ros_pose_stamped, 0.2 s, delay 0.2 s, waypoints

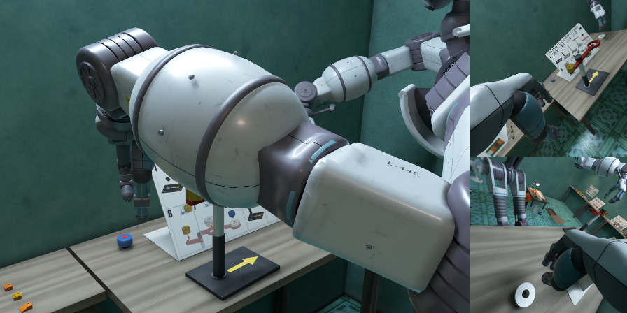R 541 -305 134, 1 0 -100, -38 92 0, 15, tips 21 41 153, 34 75 155, 9 76 154. L 505 549 340, 0 0 -100, -76 64 0, 60, tips 21 -18 153, 34 -98 155, 9 -99 154. Camera 33 1043 627, 48 -82 -31, -86 -51 1
right_pose: {position: {x: 0.5407, y: -0.3055, z: 0.1338}, orientation: {x: -0.194, y: 0.981, z: -0.002, w: 0.003}}
right_gripper: {position: 0.0146}
right_thumb: {thumb_x: 0.0211, thumb_y: 0.0405, thumb_z: 0.1532}
right_index: {index_x: 0.0338, index_y: 0.0754, index_z: 0.1548}
right_middle: {middle_x: 0.0088, middle_y: 0.0757, middle_z: 0.1541}
left_pose: {position: {x: 0.5051, y: 0.5495, z: 0.3397}, orientation: {x: 0.422, y: -0.907, z: -0.002, w: 0.002}}
left_gripper: {position: 0.0600}
left_thumb: {thumb_x: 0.0213, thumb_y: -0.0177, thumb_z: 0.1533}
left_index: {index_x: 0.0336, index_y: -0.0977, index_z: 0.1546}
left_middle: {middle_x: 0.0088, middle_y: -0.0985, middle_z: 0.1542}

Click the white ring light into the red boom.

right_pose: {position: {x: 0.5505, y: -0.3433, z: 0.0890}, orientation: {x: -0.151, y: 0.988, z: -0.002, w: 0.003}}
right_gripper: {position: 0.0490}
right_thumb: {thumb_x: 0.0212, thumb_y: 0.0219, thumb_z: 0.1532}
right_index: {index_x: 0.0338, index_y: 0.0936, index_z: 0.1547}
right_middle: {middle_x: 0.0089, middle_y: 0.0938, middle_z: 0.1541}
left_pose: {position: {x: 0.5053, y: 0.5487, z: 0.3400}, orientation: {x: 0.416, y: -0.909, z: -0.003, w: 0.001}}
left_gripper: {position: 0.0601}
left_thumb: {thumb_x: 0.0215, thumb_y: -0.0180, thumb_z: 0.1533}
left_index: {index_x: 0.0336, index_y: -0.0979, index_z: 0.1546}
